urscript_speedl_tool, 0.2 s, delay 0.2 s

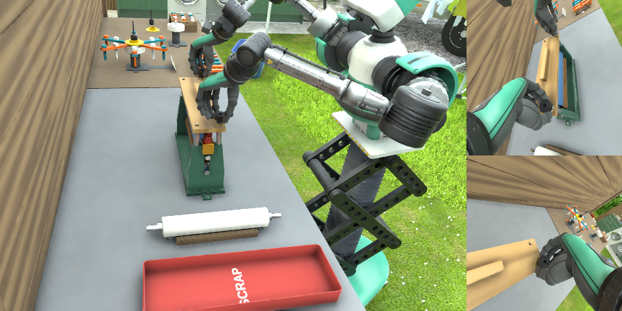R -65 424 1114, 0 100 0, -80 0 60, 23, tips 17 29 123, 22 67 125, 4 67 125, -13 63 121, -28 65 109. L 4 423 823, 1 100 -2, 67 -2 -74, 24, tips 14 -29 123, 21 -68 125, 4 -66 125, -12 -63 122, -27 -65 109. Base. Camera 664, 5 55 83, 100 -8 0

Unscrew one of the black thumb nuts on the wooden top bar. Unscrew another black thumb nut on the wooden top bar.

speedl(in_tool([0.001, -0.007, -0.001, -0.03, 0.03, -1.95]), a=5) # right
rq_move(233) # right
set_thumb([0.000, 0.000, 0.000]) # right
set_index([0.000, 0.000, 0.000]) # right
set_middle([0.000, -0.008, -0.004]) # right
set_ring([0.000, 0.000, 0.000]) # right
set_little([0.000, 0.000, 0.000]) # right
speedl(in_tool([0.005, -0.005, 0.000, -0.01, 0.00, -1.95]), a=5) # left
rq_move(231) # left
set_thumb([0.006, -0.006, -0.003]) # left
set_index([-0.003, -0.007, 0.004]) # left
set_middle([0.000, 0.000, 0.000]) # left
set_ring([0.000, 0.000, 0.000]) # left
set_little([0.000, 0.000, 0.000]) # left
set_base([0.000, 0.000, 0.00])
